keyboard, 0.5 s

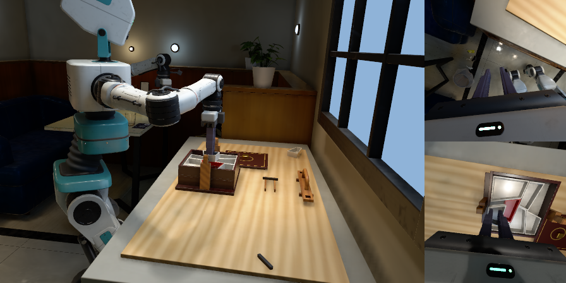R 6 380 1150, 0 100 0, 18 0 98, 15. L -245 335 1756, 1 100 0, 40 0 -92, 28. Base. Camera 519, 1 27 96, 100 -4 0

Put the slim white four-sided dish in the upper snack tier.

R> f17 w1 z8
